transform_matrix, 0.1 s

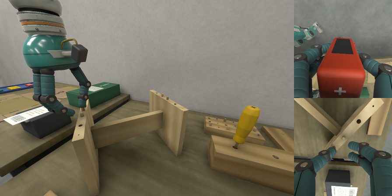R 429 180 955, 5 -2 -100, -94 34 -5, 22, tips 0 -22 148, 12 18 147, -12 18 146. L 166 527 1134, -2 1 -100, 54 84 -1, 35, tips 0 25 144, 12 -27 146, -12 -27 146. Base. Head 0 22. Camera 200 0 1068, 93 0 -37, 0 -100 0
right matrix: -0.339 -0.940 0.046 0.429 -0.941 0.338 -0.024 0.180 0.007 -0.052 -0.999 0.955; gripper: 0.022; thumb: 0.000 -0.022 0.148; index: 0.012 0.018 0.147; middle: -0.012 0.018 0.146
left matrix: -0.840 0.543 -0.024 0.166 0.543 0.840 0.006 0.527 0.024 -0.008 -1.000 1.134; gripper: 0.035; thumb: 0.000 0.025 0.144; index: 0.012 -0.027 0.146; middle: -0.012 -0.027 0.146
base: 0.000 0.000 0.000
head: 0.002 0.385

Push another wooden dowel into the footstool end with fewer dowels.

right matrix: -0.338 -0.941 0.032 0.431 -0.941 0.337 -0.021 0.179 0.009 -0.038 -0.999 0.954; gripper: 0.032; thumb: 0.000 -0.031 0.149
left matrix: -0.840 0.543 -0.024 0.167 0.543 0.840 0.006 0.527 0.023 -0.008 -1.000 1.135; gripper: 0.020; thumb: 0.000 -0.019 0.118; index: 0.012 0.013 0.126; middle: -0.012 0.011 0.129
